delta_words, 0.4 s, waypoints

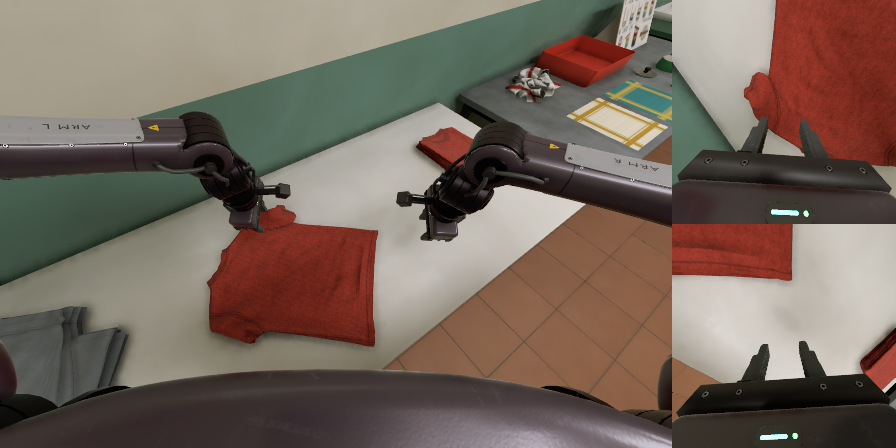R 219 512 355, 1 95 30, 4 -30 95, 42. L -190 513 381, 1 96 27, -4 27 -96, 45. Base. Head 0 54. Camera 639, 0 82 58, 100 0 0

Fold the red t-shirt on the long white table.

R left 77 down 28 away 38 tipnear 10 cw 3 tipleft 1 L left 20 down 27 away 75 tipnear 8 cw 3 open 3 B500500500 E500499
